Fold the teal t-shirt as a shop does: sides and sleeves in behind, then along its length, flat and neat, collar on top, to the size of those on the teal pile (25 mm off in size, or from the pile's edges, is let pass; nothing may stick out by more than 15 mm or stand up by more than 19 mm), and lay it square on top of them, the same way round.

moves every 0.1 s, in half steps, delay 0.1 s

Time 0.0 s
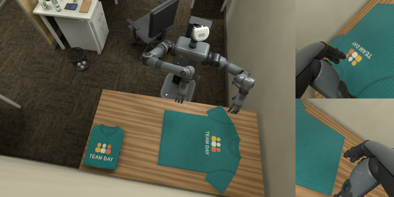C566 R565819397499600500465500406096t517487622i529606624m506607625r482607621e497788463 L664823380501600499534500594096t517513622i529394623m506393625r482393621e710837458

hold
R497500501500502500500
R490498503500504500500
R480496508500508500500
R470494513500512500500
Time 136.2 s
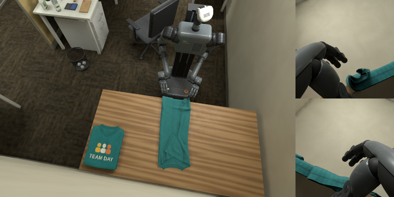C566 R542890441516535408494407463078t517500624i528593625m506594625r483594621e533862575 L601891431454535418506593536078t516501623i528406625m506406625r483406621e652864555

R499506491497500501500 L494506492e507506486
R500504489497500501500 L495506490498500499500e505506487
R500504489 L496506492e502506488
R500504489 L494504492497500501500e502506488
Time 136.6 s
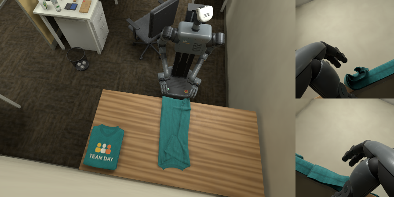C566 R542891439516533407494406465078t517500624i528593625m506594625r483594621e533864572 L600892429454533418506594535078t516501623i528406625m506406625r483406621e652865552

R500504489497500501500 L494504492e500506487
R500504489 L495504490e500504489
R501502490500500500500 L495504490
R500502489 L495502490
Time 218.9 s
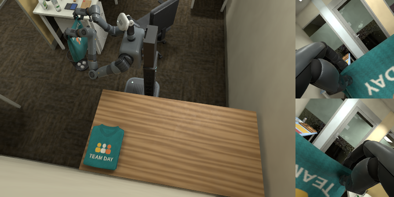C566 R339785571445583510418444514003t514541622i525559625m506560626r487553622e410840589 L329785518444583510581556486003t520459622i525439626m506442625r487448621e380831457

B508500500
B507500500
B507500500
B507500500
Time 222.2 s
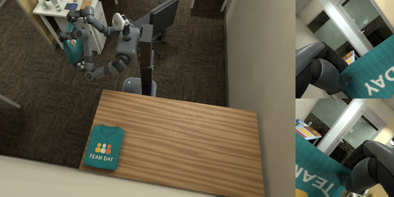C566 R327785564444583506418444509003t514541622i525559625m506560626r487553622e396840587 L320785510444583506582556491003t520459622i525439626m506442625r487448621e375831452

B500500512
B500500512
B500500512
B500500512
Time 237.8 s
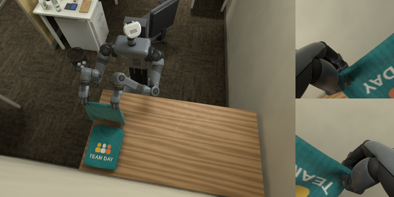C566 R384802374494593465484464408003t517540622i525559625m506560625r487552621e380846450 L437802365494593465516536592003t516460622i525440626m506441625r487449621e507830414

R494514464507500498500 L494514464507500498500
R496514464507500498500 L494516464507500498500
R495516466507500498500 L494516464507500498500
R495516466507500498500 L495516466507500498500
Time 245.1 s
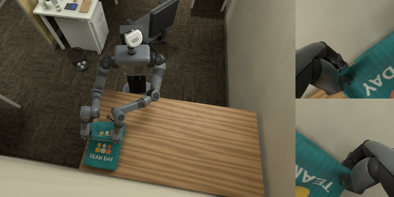C566 R385838321497599483485483403003t517540622i525559625m506559625r487552621e384851422 L438838313498598483515517597003t516460622i525440625m506441625r487449621e508825401

R494500511 L495500509 B504500496
R500502511 L499502508 B505500495
R505500510 L504500512 B506500495
R509498512500498500500 L507500515 B508500494
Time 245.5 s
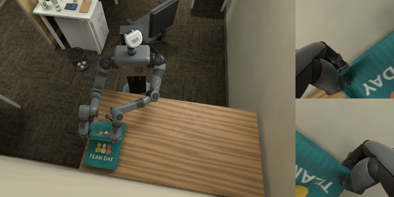C566 R382838323497599483483483403003t517540622i525559625m506559625r487552621e383852423 L435838314497598483517517597003t516460622i525440625m506441625r487449621e506826400

R510498514 L513500517500498500500 B510500494
R512500515500498500500 L513500517 B510500493
R514502514500496500500 L515500518500496500500 B511500492
R515500518 L517498523 B512500491
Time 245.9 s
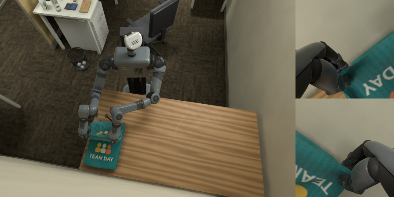C566 R381838323497598483482483403003t517540622i525559625m506559625r487552621e383854422 L434838314497598483518518597003t516460622i525440625m506441625r487449621e508829396

R517498519 L517498525502498501500 B514500491
R519500517502496501500 L519500524503496499500 B514500491
R521500518 L523500525 B515500490
R521500520501496498500 L522500527500496500500e524514504 B516500489
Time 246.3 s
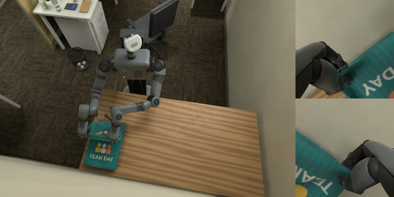C566 R380838324496598483482483403003t517540622i525559625m506559625r487552621e382855421 L433838314497598483518517597003t516460622i525440625m506441625r487449621e509833391

R520498522501496498500 L522500529500496500500 B516500489
R522500523500496500500 L524500528500496500500 B516500489
R524500521500496500500 L526498528500496500500 B516500489
R524500521500496500500 L526498528500496500500 B517500489
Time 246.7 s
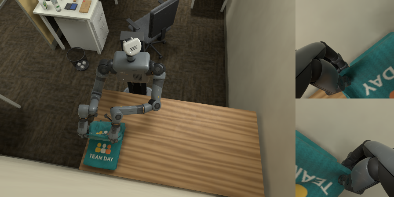C566 R380838324497598483482483403003t517540622i525559625m506559625r487552621e381857419 L433838314497598483518518597003t516460622i525440625m506441625r487449621e511837384

R524500521502494501500 L526500528503496499500 B517500489
R523500519 L524500528503494499500 B517500488
R523498519500496500500 L525500526 B516500488
R522498521500496500500 L524498528500496500500 B516500489
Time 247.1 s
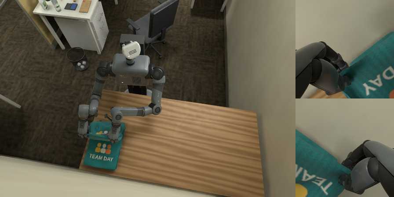C566 R380838324496599483482483403003t517540622i525559625m506559625r487552621e380859417 L433838314497599483518517597003t516460622i525440625m506441625r487449621e511840377

R525500519500494500500 L527498526500496500500 B515500490
R524500517 L525500524500496500500 B514500490
R522498516500496500500 L525500524500496500500 B514500490
R520500516500496500500 L522500523500496500500 B514500491
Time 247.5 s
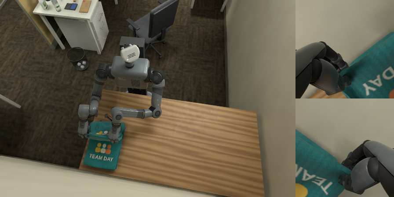C566 R380838324496598483482483403003t517540622i525559625m506559625r487552621e379861415 L434838314497598483518518597003t516460622i525440625m506441625r487449621e512844371

R521500514501496498500 L521500520501496498500 B512500492
R519500511503496499500 L519498517501496498500 B511500493
R518498510500496500500 L519498517502496501500 B510500493
R516498510 L517500517502496501500 B509500494
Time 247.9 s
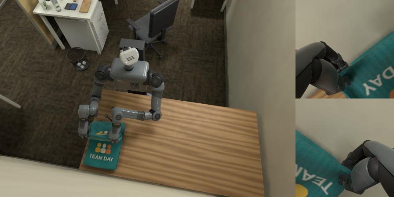C566 R381838324497599483482483403003t517540622i525559625m506559625r487552621e379862413 L434838314497598483518518597003t516460622i525440625m506441625r487449621e512846367

R514500507500498500500 L515500512 B507500495
R513500507 L514500509501498498500 B506500496
R511500504500498500500 L512498508 B505500497
R508500503500498500500 L509498505500498500500 B504500498
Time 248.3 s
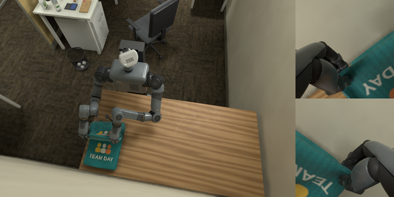C566 R382838323497598483482483403003t517540622i525559625m506559625r487552621e379863412 L435838314497599483517517597003t516460622i525440625m506441625r487449621e511848364

R506500500 L506500502 B502500499
R504498499500498500500 L504500499
R503498499 L504498501
R503498499 L504498501500498500500
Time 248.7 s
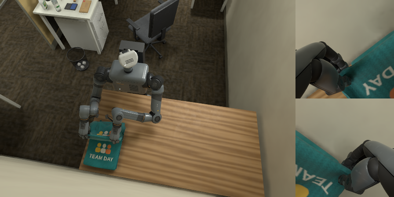C566 R382838323497598483483483403003t517540622i525559625m506559625r487552621e379863411 L435838313497599483517517597003t516460622i525440625m506441625r487449621e512848363

R503500499
hold
hold
hold
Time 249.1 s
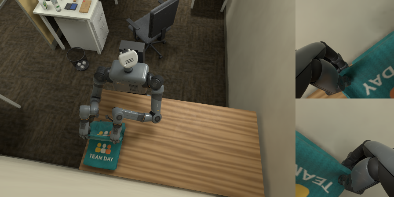C566 R383838323497598483483482403003t517540622i525559625m506559625r487552621e379863411 L436838314498599483516517597003t516460622i525440625m506441625r487449621e512848363

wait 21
R501502498 L501502498
R499504496 L499504496
R499506491 L499508491
R496510486503500499500 L498510487503500499500
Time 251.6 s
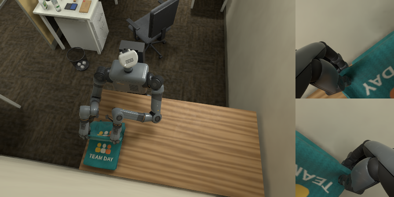C566 R383839322497598483483482403003t517540622i525559625m506559625r487552621e379863411 L436839313497599483516517597003t516460622i525440625m506441625r487449621e512848363

R496514482 L497514480
R495518477504500499500 L495516477504500501500
R496518475 L496518475504500499500
R496518475503500499500 L496520475
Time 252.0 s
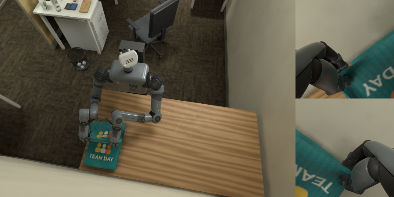C566 R382842317497599486483485403003t517540622i525559625m506559625r487552621e379862410 L435842309498599486516514598003t516460622i525440625m506441625r487449621e512848363

R496520475503500499500 L494520475502500501500
R496520475504500499500 L494518475504500501500
R494518475504500499500 L494518475504500499500
R494518475 L496518475
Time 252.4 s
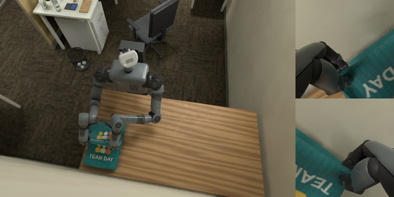C566 R381846312498599488483488402003t517540622i525559625m506559625r487552621e379861408 L434846303498599489516512598003t516460622i525440625m506441625r487449621e511848362

R494520475503500499500 L496518475503500499500
R496518475504500499500 L497518473504500499500
R496518475504500499500 L495520473504500499500
R494520475504500499500 L494520475504500499500
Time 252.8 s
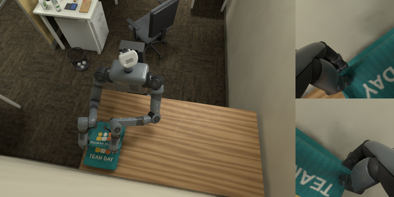C566 R380850306498600491483491402003t517540622i525559625m506559625r487552621e379860405 L433851297499600492516509598003t516460622i525440625m506441625r487449621e510846361

R495520473504500499500 L494518475
R495518473 L494516475502500501500
R496518475504500499500 L496518475504500499500
R496518475504500499500 L494518475504502499500
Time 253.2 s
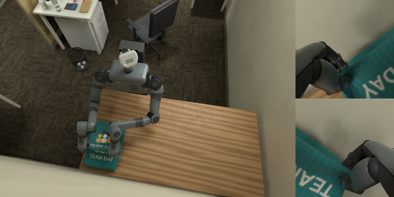C566 R378855301499600494483494402003t517540622i525559625m506559625r487552621e379858402 L432855292499600494516506599003t516460622i525440625m506441625r487449621e508845360

R494518475504500499500 L495518473504500499500
R494518475504500499500 L495518473504500499500e493486489
R495516473503500499500 L494520475504500499500e502478484
R495518473503500499500 L497518473504500499500e505474480
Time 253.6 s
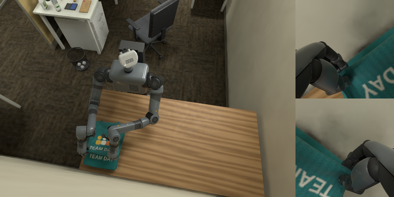C566 R377859295499600498483498401003t517540622i525559625m506559625r487552621e379856398 L430859286500600498517502599003t516460622i525440625m506441625r487449621e506843359

R496518475504500499500 L497518473504500499500e497478484
R494518475504500499500 L494518475504500499500
R494516475504500499500 L494518475504500499500
R493518476504500499500 L494516475504500499500
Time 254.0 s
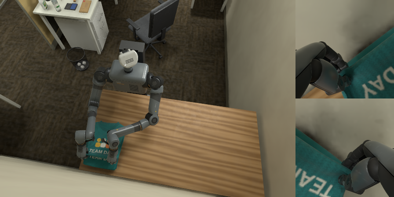C566 R376863290500600501483501401003t517540622i525559625m506559625r487552621e379853394 L429863281500600502517498599003t516460622i525440625m506441625r487449621e505838355

R495514479504500499500 L495514479503500499500
R498510482 L497512484503500499500e495484490
R498506489 L498508489e502482488
R500504494501500498500 L501502492e503486491
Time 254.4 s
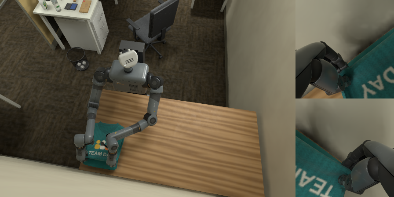C566 R375866285500600504483504401003t517540622i525559625m506559625r487552621e380851390 L428866276501600505517495598003t516460622i525440625m506441625r487449621e502835354

L501502498e504494495
R500500500500500500500
hold
hold
hold
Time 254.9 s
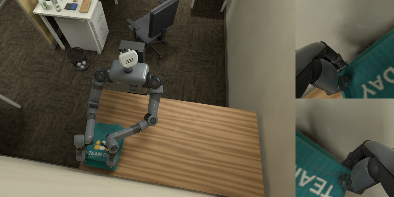C566 R375866285501600505483505402003t517540622i525559625m506559625r487552621e380850389 L428866276501600505517495598003t516460622i525440625m506441625r487449621e503833352

hold
L498500499
R498500499
L498500499
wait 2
R501502498502500501500 L501502498502500501500
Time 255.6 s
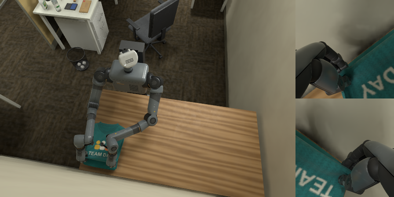C566 R375866285501600505483505402003t517540622i525559625m506559625r487552621e380850389 L428866276501600505517495598003t516460622i525440625m506441625r487449621e503833352

R499502496 L499502496
R498504493504500499500 L498504493504500499500
R497508490507500498500 L497506490505500498500
R496510486507500498500 L498508487507500498500
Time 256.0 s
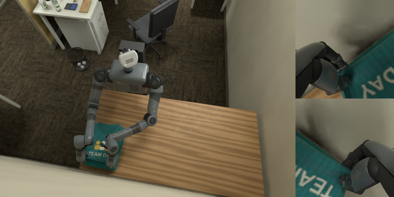C566 R375867284501600506483506402003t517540622i525559625m506559625r487552621e380849388 L428867275501600507517493598003t516460622i525440625m506441625r487449621e502832352

R497510484507500498500 L498510482507500498500
R497510484507500498500 L498510482507500498500
R497508484507500498500 L497508484507500498500
R497508484506500500500 L497508484507500498500
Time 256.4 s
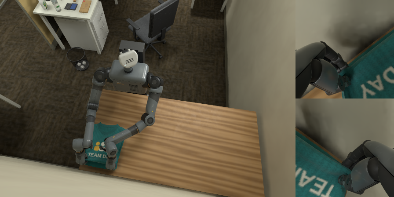C566 R374869281502599512483512402003t517540622i525559625m506560625r487552621e380845384 L427869272502599512517488598003t516460622i525440625m506441625r487449621e497829351

R497508484506500500500 L498506482506500500500
R498508482507500498500 L498508482507500498500
R498508482507500498500 L498508482507500498500
R496506486507500498500 L497508484507500498500
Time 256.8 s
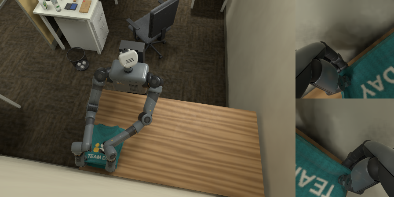C566 R374870278503598517484518403003t517540622i525559625m506560625r487552621e381841379 L427870269503598518517482597003t516460622i525440625m506441625r487449621e491824351

R498506489506500500500 L498508487
R499506491504500499500 L500506489503500499500
R500506494 L501504492
R500504494i498480492
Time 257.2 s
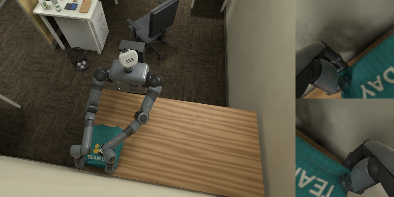C566 R373871276504597522484522404003t517540622i525559625m506560625r487552621e383836375 L426871266504598522517478596003t516460622i525440625m506441626r487449621e484818351

L499504497500498500500
hold
Rt505528486 L501502498500500500500
Rm500487494
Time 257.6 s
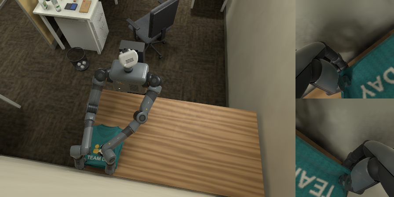C566 R373871275504597522484523404003t516540622i525558625m506560625r487552621e383835375 L426871266504597522516477596003t516460622i525440625m506441626r487449621e483817352

hold
hold
L499504497
hold
hold
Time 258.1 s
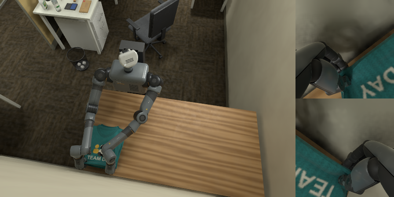C566 R373871275504597522484522404003t517540622i525558625m506560625r487552621e383836375 L426871266504597522516477596003t516460622i525440625m506441626r487449621e483817351

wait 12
Rt503522490i499485493m500491495r500503500 Lt504478490i499517493m500509495r500497500
R498502499t501504498i500497498m500500498r499509500 Lt502496497i500505497m500499497r499492500
Rt500488501i501508499m500507499r499516501 L501502496t501512501i501494499m500492499r499489500
R499502497t500485502i501510500m500508500r499512500 L499500496498500499500t501515501i501492499m500491499r499487500
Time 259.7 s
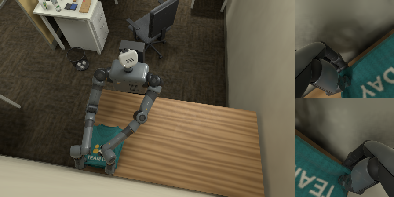C566 R373871275504597522484522404004t516540622i525559625m506561625r487555621e383836375 L426871266504597522516477596004t516460622i525440625m506440625r487445621e483817351

R499500497t500485502i501509500m500507500r499508500 Lt500515502i501491500m500492500
R500496500497500501500t500489501 L498498499496502501500t500512501i500495500m500497500r499494500
R500496500496500501500t500495500i500501500m500501500 L501496498i500499500
R501498498496500501500t500501500i500499500 L501498498497500501500t500501500
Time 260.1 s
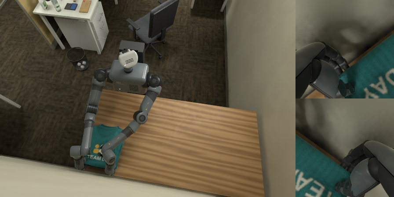C566 R373871275504598522484522404030t517524624i526569624m506569625r486568621e383836375 L426871265504598521516479596030t517477624i526430624m506431624r486432621e483818351

R499498497m500499500 L499498497497500501500t500497500
R499498497496500501500 L499500497496500501500t500496500
R499496497496500501500 L499498497496500501500
R501498498496500501500 L501498498496500501500
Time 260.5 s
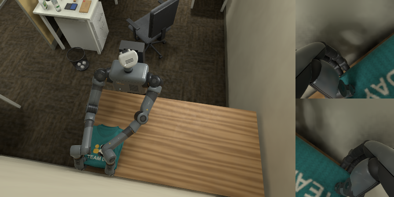C566 R373871274503598519484519403028t517524624i525569624m506569625r485569621e382837376 L426871265503598518517481597029t517477624i526431624m506431624r485431621e485819351

R499496497496500501500 L501496498496500501500
R499494497495500502500 L501494498495500502500
R499490497493500502500 L499492497493500502500
R501488498491500501500 L498488499493500502500
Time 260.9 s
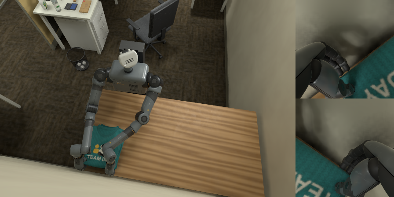C566 R373870273502599515483516403028t517524624i525569624m506569625r485569621e382838376 L426870264503599515517485597028t517476624i526431624m506431624r485431621e487820351

R500484500491500501500 L500482500493500502500
R500482500493500502500 L500480500493500502500
R500480500496500501500 L500480500494500500500
R501478503496500501500 L501478503496500501500
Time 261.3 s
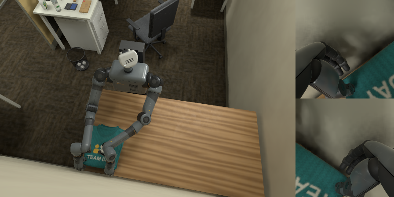C566 R373867273501600509483509402028t517524624i525569624m506569625r485569621e381839378 L426867263502600509517491598028t517475624i526431624m506431624r485431621e490822350

R501476504496500501500 L501476504496500501500
R500474506496500501500 L502474507496500501500
R502470507496500501500 L502472507496500501500
R502474507 L502474507497500501500
